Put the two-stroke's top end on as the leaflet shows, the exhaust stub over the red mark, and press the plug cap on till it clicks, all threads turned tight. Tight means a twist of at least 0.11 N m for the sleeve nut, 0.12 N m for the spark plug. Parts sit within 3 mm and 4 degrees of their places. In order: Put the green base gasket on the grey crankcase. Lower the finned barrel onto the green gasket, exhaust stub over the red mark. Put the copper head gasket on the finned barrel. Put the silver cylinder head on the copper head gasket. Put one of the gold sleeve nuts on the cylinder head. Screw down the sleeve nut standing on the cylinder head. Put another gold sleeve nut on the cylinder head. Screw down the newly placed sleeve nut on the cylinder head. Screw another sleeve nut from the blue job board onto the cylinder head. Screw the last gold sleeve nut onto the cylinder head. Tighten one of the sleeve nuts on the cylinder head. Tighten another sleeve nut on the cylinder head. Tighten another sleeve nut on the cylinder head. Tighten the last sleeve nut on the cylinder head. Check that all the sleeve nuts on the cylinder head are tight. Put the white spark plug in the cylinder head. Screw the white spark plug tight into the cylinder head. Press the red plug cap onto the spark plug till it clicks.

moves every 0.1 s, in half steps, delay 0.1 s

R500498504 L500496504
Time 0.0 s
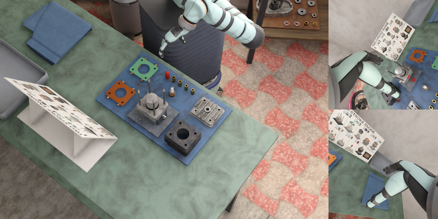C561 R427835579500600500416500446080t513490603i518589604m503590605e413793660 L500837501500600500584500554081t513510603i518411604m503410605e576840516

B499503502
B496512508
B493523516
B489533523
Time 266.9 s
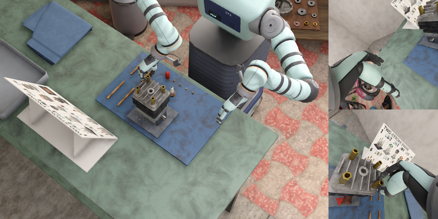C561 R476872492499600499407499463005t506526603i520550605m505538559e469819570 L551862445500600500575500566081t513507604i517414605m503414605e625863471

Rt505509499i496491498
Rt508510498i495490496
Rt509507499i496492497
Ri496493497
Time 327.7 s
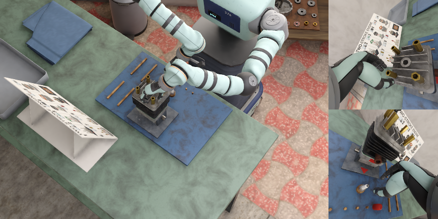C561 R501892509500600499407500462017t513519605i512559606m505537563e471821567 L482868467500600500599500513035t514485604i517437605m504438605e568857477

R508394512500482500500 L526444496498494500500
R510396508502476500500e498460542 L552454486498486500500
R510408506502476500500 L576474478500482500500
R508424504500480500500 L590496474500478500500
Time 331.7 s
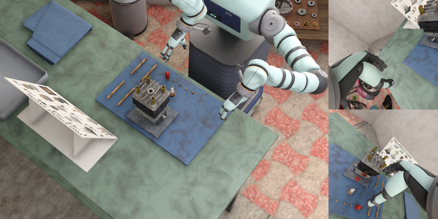C561 R503859510500600500421500439076t513493604i518581605m503583605e471809580 L551862445500600500574500567034t513484604i517437605m504437605e632853473

R474496452500476500500t500512500i500488500m500488500
R468496440498472500500t500511500i500487500m500488500
R466496432498468500500t500512500i500488500m500488500
R464496428498466500500t500512500i500495500m500489500
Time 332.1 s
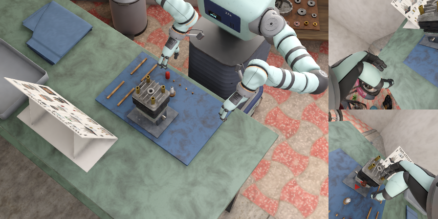C561 R496859496500600501436501423041t513511605i518563605m503567605e468814576 L550862445500600500574500567034t513484604i517437605m504437605e632853473

R464494428498466500500i500496500m500495500 L500496504
R464494428498466500500t500503500i500498500m500496500
R462496430498466500500i500499500m500499500
R464500434498466500500t500504499i500496500m500497500
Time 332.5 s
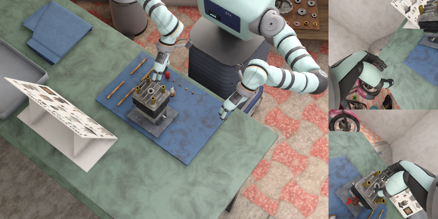C561 R488858479500600501458501409029t513518605i518559605m503560605e468822569 L550862445500600500574500567034t513484604i517437605m504437605e632853473

R468504438498468500500t500501500i500499500m501500500
R476510454496472500500i500501500m500499500
R486518472496476500500i500502500
R492520488498482500500i500501500
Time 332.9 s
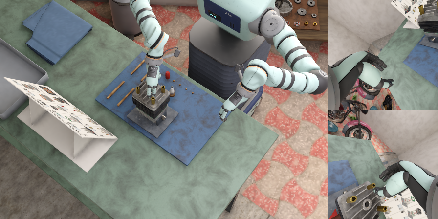C561 R483861469500600501477501403027t513519605i518559605m504559605e470828563 L550862445500600500574500567034t513484604i517437605m504437605e632853473

R498518498498490500500
R500510502498494500500
hold
R500498504500500500500
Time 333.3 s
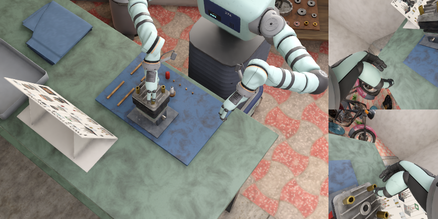C561 R482864467500600500485500401027t513519605i518559605m503559605e469832562 L550862445500600500574500567034t513484604i517437605m504437605e632853473

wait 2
R500498504500504500500
R500498504500508500500
R500500504500516500500
R500502502500524500500
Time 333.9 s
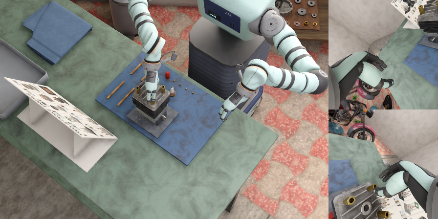C561 R482864467500600500481500402027t513519605i518559605m503559605e469831562 L550862445500600500574500567034t513484604i517437605m504437605e632853473

R500502502500530500500
R500502504500534502500
R500504504500534502500
R500504502498534500500
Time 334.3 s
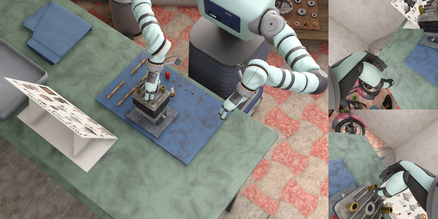C561 R482866467500600501460501408027t513519605i518559605m503559605e472829561 L550862445500600500574500567034t513484604i517437605m504437605e632853473

R498504502500534500500
R498504504500534500500
R500502504500534502500
R500504504500532502500
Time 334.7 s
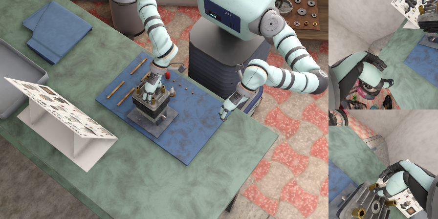C561 R482867467500600500435500424027t513519605i518559605m503559605e479827557 L550862445500600500574500567034t513484604i517437605m504437605e632853473

R500506502500526500500
R500512502500520500500
R500518504500512500500
R498518504
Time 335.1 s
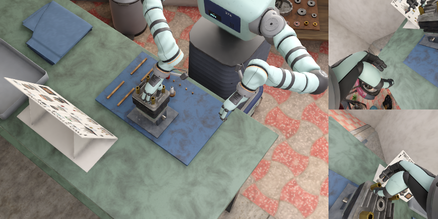C561 R482870466500600500423500436027t513519605i518559605m503559605e482828555 L551862445500600500574500567034t513484604i517437605m504437605e632853473

R498512504
hold
hold
Rt500503500m500498500
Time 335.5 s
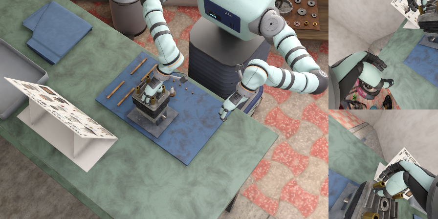C561 R482873467500600500422500438027t513519605i518559605m503559605e482829555 L550862445500600500574500567034t513484604i517437605m504437605e632853473

Rt500505500m500497501
Rt501510498m500494498
R500498504t501510498m500494498
Rt501510498m500494498
Rt501509498m500494498
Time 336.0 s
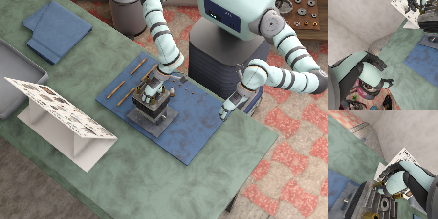C561 R482873467500600501422500438016t513527604i518559605m503553604e482829555 L550862445500600500574500567034t513484604i517437605m504437605e632853473

Rt500509497m500495497
Rt500510497m501495497
Rt499510497
hold
Rm500495498
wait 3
Rt500510497
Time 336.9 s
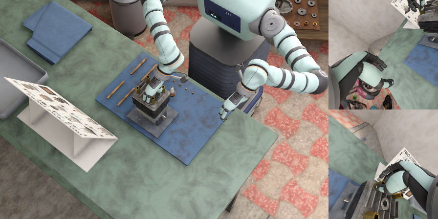C561 R482873467500600501422500438012t513530604i518559605m504550603e482829555 L551862445500600500574500567034t513484604i517437605m504437605e632853473

hold
hold
Rt502515496m501486492
Rt503522492
Rt503522491
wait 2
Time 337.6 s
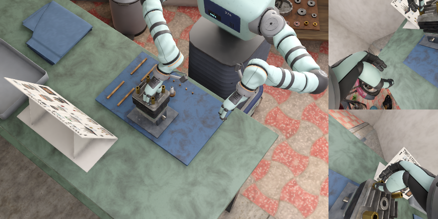C561 R482873467500600501422500438012t516530604i519559605m508550603e482829555 L550862446500600500574500567034t513484604i517437605m504437605e632853473

hold
Rt500523490
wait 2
R502498500500516500500
R500498500500532500500
R500498500500536500500
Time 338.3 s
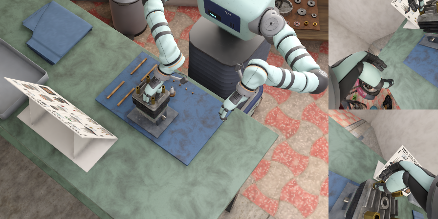C561 R482873467500600501415500448012t515530604i519559605m508551603e485829553 L551862446500600500574500567034t513484604i517437605m504437605e632853473

R500498502500536500500
R498498502498536500500
R498498502498534500500
R498498502500522502500
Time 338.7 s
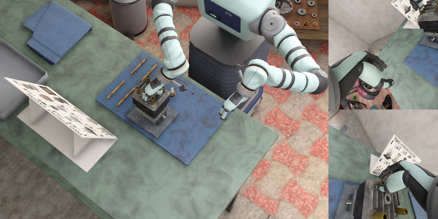C561 R482873467500600500404501472012t512531604i519560605m508551603e494832548 L551862445500600500574500567034t513484604i517437605m504437605e632853473

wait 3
Rt502512496m498492496
Rt500501500i499500500m500499500
Rt500499500i500501500m500501500
Rt500499500i500502500m501502500
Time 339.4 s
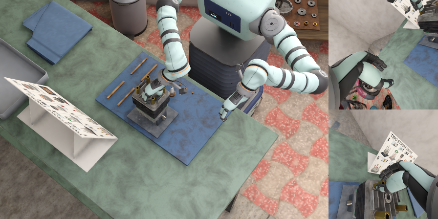C561 R482873466500600501403500475016t511528605i519561605m508552603e496833547 L550862445500600500574500567034t513484604i517437605m504437605e632853473

Rt501499499i500503500m501503500
Rt501499499i500503500m501503500
R500496506t501498499m501503500
Ri499499500m501500500
Rt500499500i499497500
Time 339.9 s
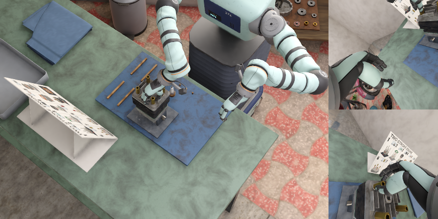C561 R482873466499600501403500475021t512526604i520564605m508555603e496833547 L550862445500600500574500567034t513484604i517437605m504437605e632853473

Rt500495501i499496500m499501501
Ri499496500m497503502
Rm498504502
Rt501498500i499498500m497503501
hold
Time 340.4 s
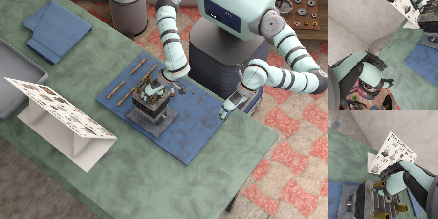C561 R482873466500600501403500475024t512521605i519559606m506557605e496833548 L550862445500600500574500567034t513484604i517437605m504437605e632853473

Rm498501500
R500498508m499501500
hold
hold
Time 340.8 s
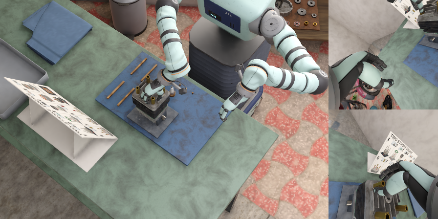C561 R482873467499600501403500475025t513520605i518559606m504558605e496832548 L550862445500600500574500567034t513484604i517437605m504437605e632853473

hold
Rt500499500i500502500m500499500
Rt500492501i499509501m500493497
Rt500482501i497520501m500484482
Rt500475500i496525499m501479467
Rt500476497i496520497m502486465
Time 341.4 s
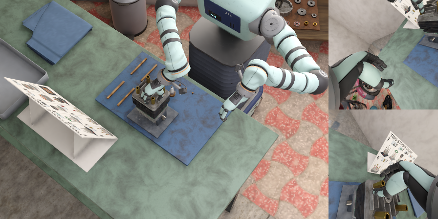C561 R482873467499600501403500475034t512513606i517568607m503551600e496832548 L550862445500600500574500567034t513484604i517437605m504437605e632853473

Rt500485497i497511497m503488470
Rm501497486
Rm500499495
hold
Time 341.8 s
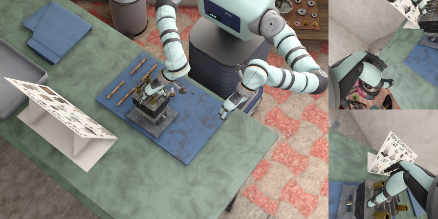C561 R482873467499600501403500475059t512490603i513588604m506537564e496832548 L551862445500600500574500567034t513484604i517437605m504437605e632853474

R494500504498500498500t500507501i500492501
R496496504496496496500t500513501i500487501
R498494506494492494500t500516501i500485501
R498492510488486490500t500513500i500487500
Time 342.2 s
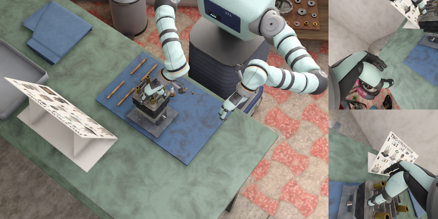C561 R482873466501600499404501473046t513499604i513578605m505536563e492831549 L550862445500600500574500567034t513484604i517437605m504437605e632853473

R496492510484480486500t500513500i500487500
R494490508482478484500t500514500i500488500
R494490508480476482500t500512500i500489500
R496490508480476482500t501507499i501493499m500500499
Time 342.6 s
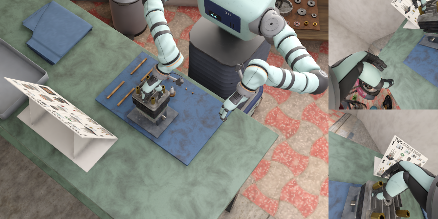C561 R481872467511599489408506461025t512513604i513564605m505536563e481828555 L550862446500600500574500567034t513484604i517437605m504437605e632853473

R496490508480476482500t500498500i500498500m500501500
R494490508480476482500t500501500i500499500
R494492506480476482500t500507499i500492499m500500499
R494496506480476482500t502521495i503480494m500500497
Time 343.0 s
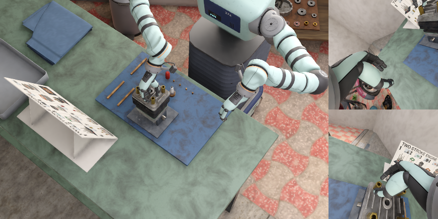C561 R481870468527594478418510443017t513518604i513559605m505537562e467831564 L550862445500600500574500567034t513484604i517437605m504437605e632853473

R494498506480476482500t500501500i500499500m500500501
R496502506480476484500i499508502
R498506504480476482500m500500502
R496508504480476482500
